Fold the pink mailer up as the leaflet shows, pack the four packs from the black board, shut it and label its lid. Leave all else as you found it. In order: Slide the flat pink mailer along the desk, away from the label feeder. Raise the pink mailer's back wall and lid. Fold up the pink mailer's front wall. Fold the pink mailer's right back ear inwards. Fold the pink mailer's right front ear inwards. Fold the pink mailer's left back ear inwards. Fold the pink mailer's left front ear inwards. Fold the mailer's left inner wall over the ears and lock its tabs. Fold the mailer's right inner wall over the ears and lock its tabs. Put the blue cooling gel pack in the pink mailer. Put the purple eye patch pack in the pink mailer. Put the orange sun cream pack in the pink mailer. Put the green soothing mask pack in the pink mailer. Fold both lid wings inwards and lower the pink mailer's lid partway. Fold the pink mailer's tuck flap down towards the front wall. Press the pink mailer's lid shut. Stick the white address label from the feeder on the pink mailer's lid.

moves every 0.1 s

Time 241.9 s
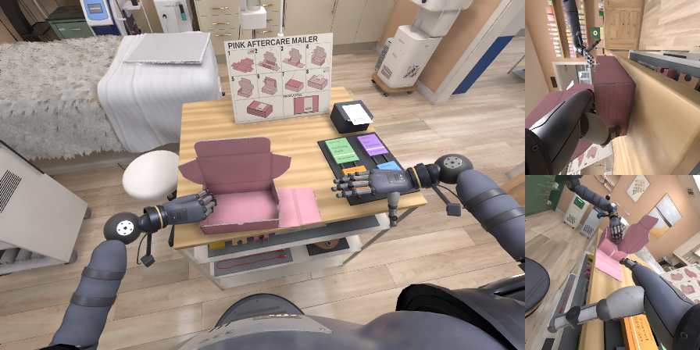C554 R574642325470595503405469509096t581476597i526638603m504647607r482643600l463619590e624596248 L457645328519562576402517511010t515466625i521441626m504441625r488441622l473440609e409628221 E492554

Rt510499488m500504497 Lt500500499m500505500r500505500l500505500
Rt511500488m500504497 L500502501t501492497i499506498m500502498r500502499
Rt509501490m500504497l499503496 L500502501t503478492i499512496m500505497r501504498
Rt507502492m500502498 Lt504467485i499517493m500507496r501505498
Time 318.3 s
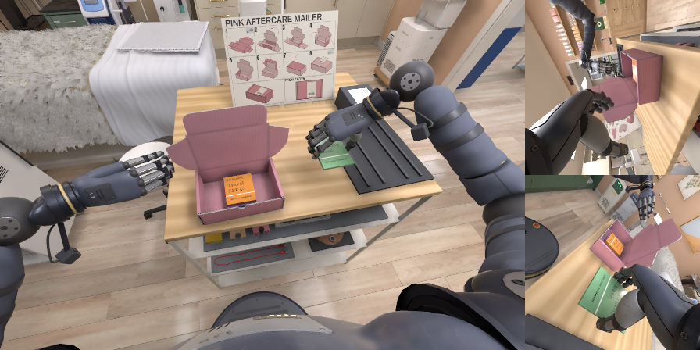C554 R547609346498598517402501480080t515501625i521596626m504596625r488595622l472604602e614589287 L436598323513545588401514507078t515500624i521407625m504407625r487406621l472406607e387614217 E492554

R454498467499501501500
R450499474
R447499481
R446499486
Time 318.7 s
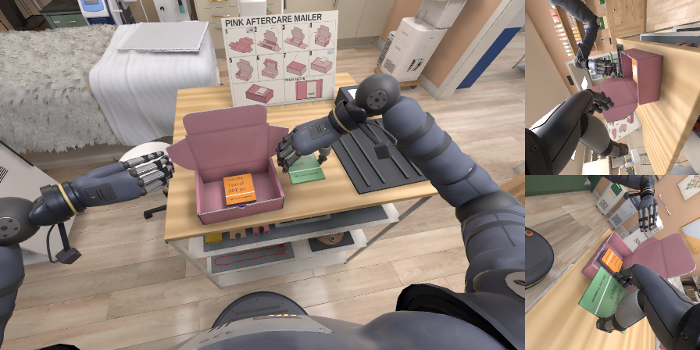C554 R523608334497599517402501481080t515501625i521596626m504596625r488595622l472604602e607594292 L436598323513545588401514507078t515500624i521407625m504407625r487406621l472406607e387614217 E492554

R446500489
R446500490
R445500490
R445500490
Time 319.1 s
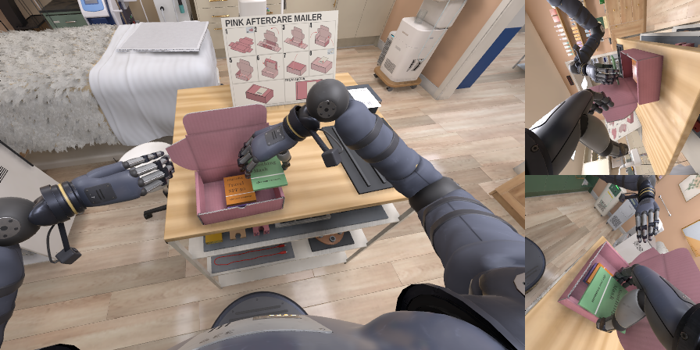C554 R500608330497599516402501481080t515501625i521596626m504596625r488595622l472604602e590598302 L436598323513545588401514507078t515500624i521407625m504407625r487406621l472406607e387614217 E492554

R449503491
R456508492
R470510494
R487505497
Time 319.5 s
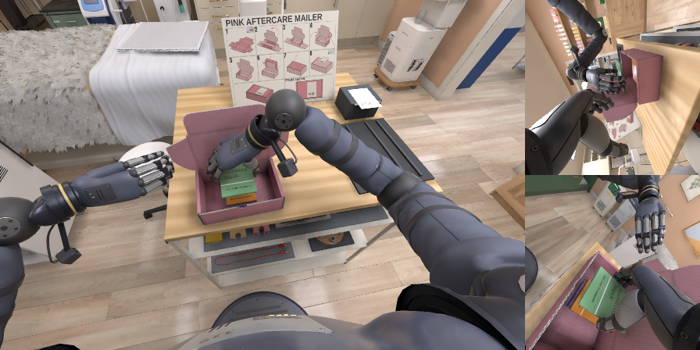C554 R484611327498599516402501481080t515501625i521596626m504596625r488595622l472604602e575601308 L436598323513545588401514507078t515500624i521407625m504407625r487406621l472406607e387614217 E492554

R498501499
hold
hold
R500512500
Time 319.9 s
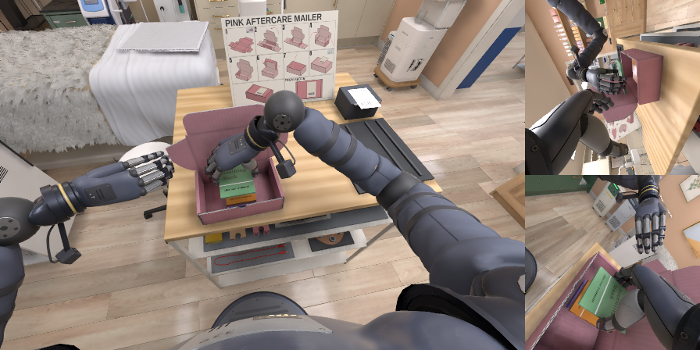C554 R483611327497599517402500481080t515501625i521596626m504596625r488595622l472604602e574601308 L436598323513545588401514507078t515500624i521407625m504407625r487406621l472406607e387614217 E492554

R500524500
R501527500
R501524500
R500519500
